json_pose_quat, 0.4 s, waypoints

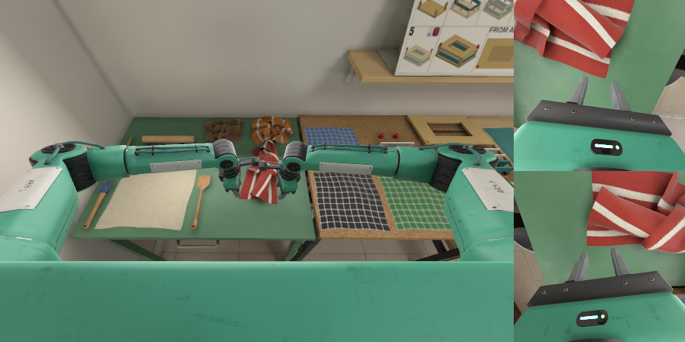R 498 -89 839, 0 13 -99, 99 13 2, 44. L 508 72 837, 0 -13 -99, -100 2 0, 44. Base. Head 0 55. Camera 128 0 1506, 57 0 -82, 0 -100 0
{"right": {"position": [0.498, -0.089, 0.839], "rotation": [0.045, -0.658, -0.750, -0.050], "gripper": 0.044}, "left": {"position": [0.508, 0.072, 0.837], "rotation": [0.048, 0.700, -0.711, 0.046], "gripper": 0.044}, "base": [0.000, 0.000, 0.000], "head": [0.000, 0.961]}

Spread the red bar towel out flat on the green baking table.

{"right": {"position": [0.497, -0.066, 0.810], "rotation": [0.043, -0.723, -0.688, -0.040]}, "left": {"position": [0.517, 0.055, 0.808], "rotation": [0.041, 0.655, -0.753, 0.046]}}
